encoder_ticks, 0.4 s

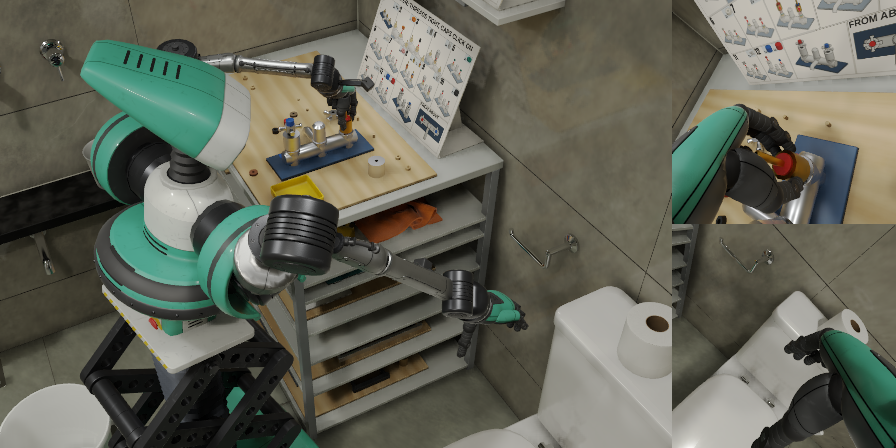R joints 25 146 -51 128 -7 13 129, 362 -468 934, 0 0 -100, 100 0 0, 96, tips 15 -12 123, 21 106 124, 4 106 125, -13 107 122, -28 104 102. L joints 109 47 -100 95 59 -81 84, 618 238 930, 0 -1 -100, -84 -54 1, 25, tips 16 -25 124, 24 -65 125, 6 -65 125, -9 -40 61, -21 -40 56. Torso joints 202. Base. Camera -407 -1041 2045, 45 59 -67, 77 -63 -4
2329,3709,1468,3500,1967,2192,3512,96,15,-12,123,21,106,124,4,106,125,-13,107,122,-28,104,102,3287,2584,913,3129,2721,1131,3006,25,16,-25,124,24,-65,125,6,-65,125,-9,-40,61,-21,-40,56,202,0,0,2048

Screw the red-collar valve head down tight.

2333,3712,1467,3500,1967,2196,3512,96,15,-12,123,21,106,124,4,106,125,-13,107,122,-28,104,102,3268,2707,943,3130,2934,1432,2357,10,16,-42,119,22,-56,122,6,-56,122,-10,-40,58,-21,-40,53,200,0,0,2048
